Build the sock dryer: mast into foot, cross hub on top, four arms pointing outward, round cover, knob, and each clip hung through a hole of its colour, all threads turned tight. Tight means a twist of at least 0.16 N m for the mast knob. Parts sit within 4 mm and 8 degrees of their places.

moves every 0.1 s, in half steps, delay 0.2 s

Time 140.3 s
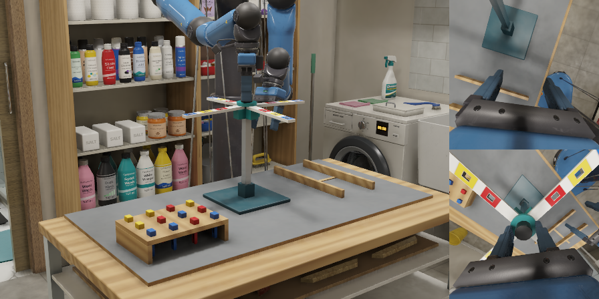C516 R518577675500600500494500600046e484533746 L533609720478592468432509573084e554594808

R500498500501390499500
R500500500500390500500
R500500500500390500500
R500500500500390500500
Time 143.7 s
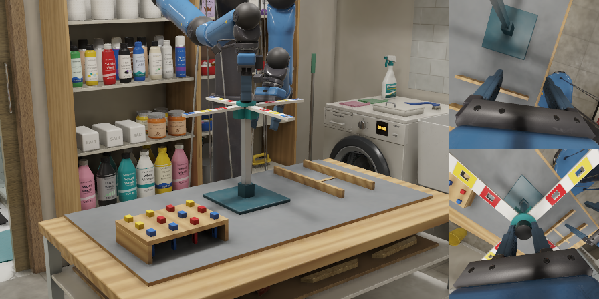C516 R518577675500600500514500599033e484533746 L533609720478592468432509573084e554594808

R499502501499602501500
R497502500499602501500
R499502499499602501500
R499502499499600501500
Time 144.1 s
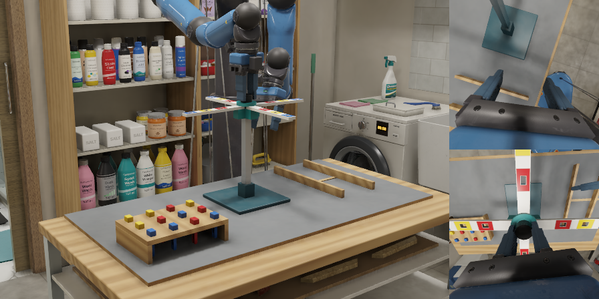C516 R518577675500600500579500562033e484533746 L533609720478592468432509573084e554594808

R497502500500602503500
R497502500500602503500
R499502501500602503500
R499502501500602503500
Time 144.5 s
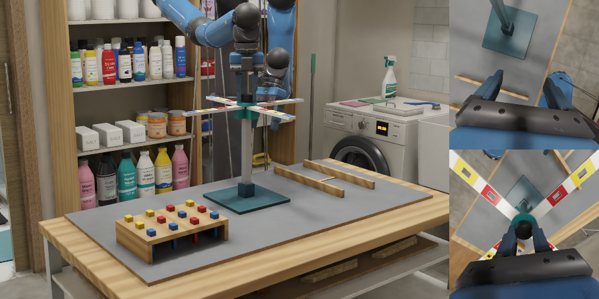C516 R518577675501600500599500490033e484533746 L533609720478592468432509573084e554594808

R499502501500600503500
R499500501500600503500
R499500501501594501500
R499500501501560501500
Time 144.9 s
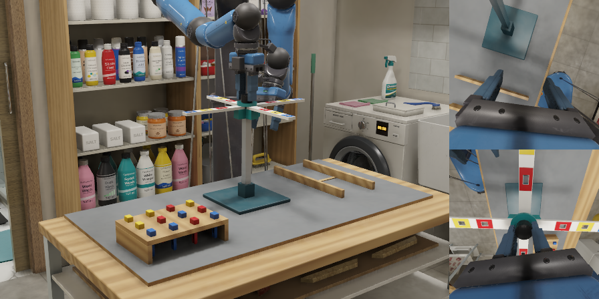C516 R518577675500600500565500424033e484533746 L533609720478592468432509573084e554594808

hold
R500500503
hold
R500500503500506500500
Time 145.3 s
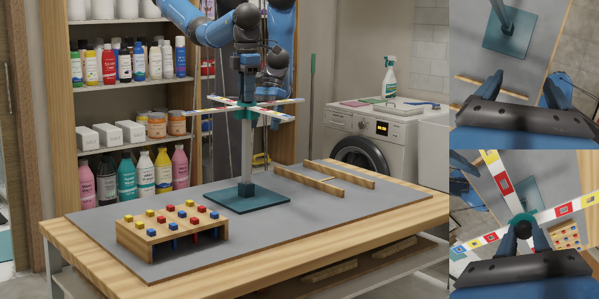C516 R518577674500600500534500406033e484533746 L533609720478592468432509573084e554594808

R500500503500528500500
R500500503500548500500
R500500503500538500500
hold
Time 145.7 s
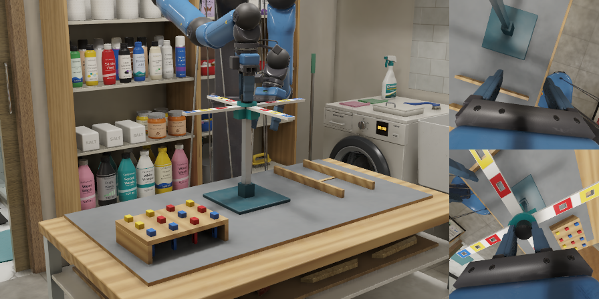C516 R518577675500600500521500402033e484533746 L533609720478592468432509573084e554594808

hold
hold
R500500500500530500500
R500500500500552500500
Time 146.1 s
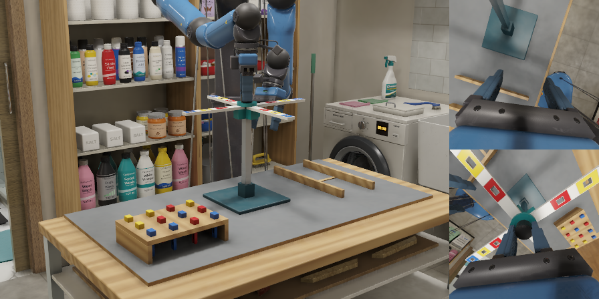C516 R518577675500600500511500401033e484534746 L533609720478592468432509573084e554594808

R500500500500538500500
hold
R499500501
R499500501500504500500
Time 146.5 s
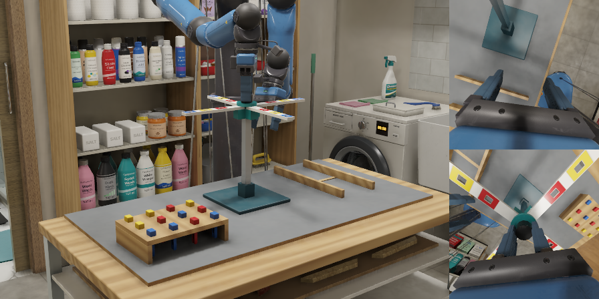C516 R518577675499600500487500401033e484533746 L533609720478592468432509573084e554594808

hold
hold
R499500501500492500500
R499500501500484500500
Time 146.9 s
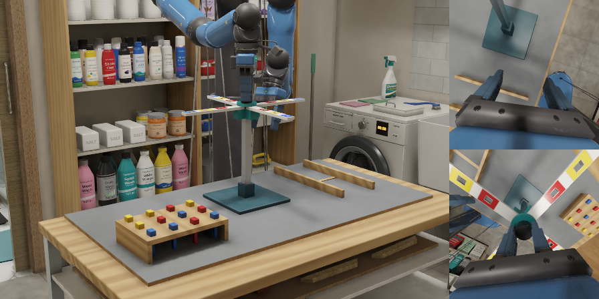C516 R518577675499600500486500401033e484533746 L533609720478592468432509573084e554594808

R500500500500486500500
hold
hold
hold
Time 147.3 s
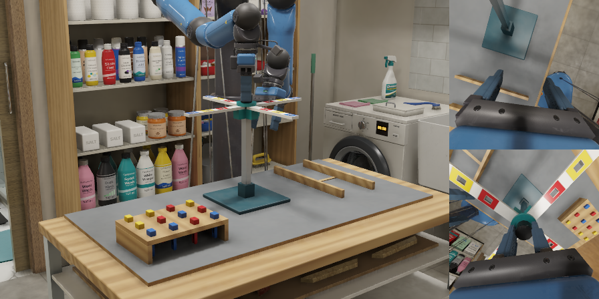C516 R518577675500600500494500400033e484533746 L533609720478592468432509573084e554594808

hold
R499500501500502500500
R499500501500504500500
hold
R501500501501502501500
hold
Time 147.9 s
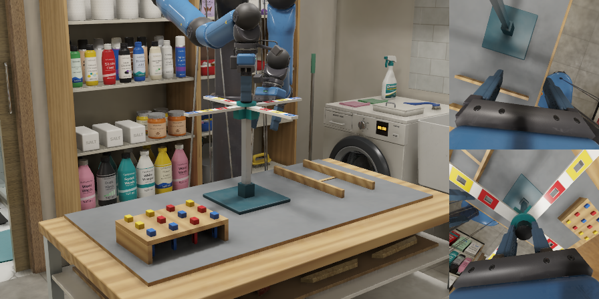C516 R518577675500600500493500400033e484534746 L533609720478592468432509573084e554594808

hold
R499500501
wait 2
R499500501501500499524
hold
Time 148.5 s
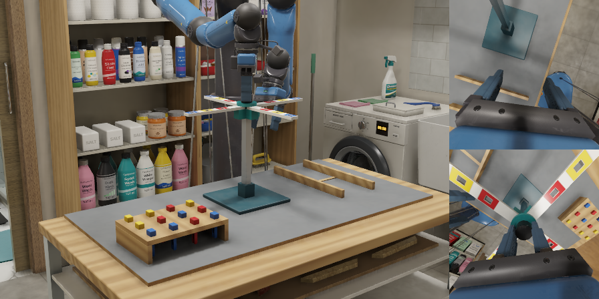C516 R518577675499600500492500400033e485533746 L533609720478592468432509573084e554594808

hold
hold
hold
hold
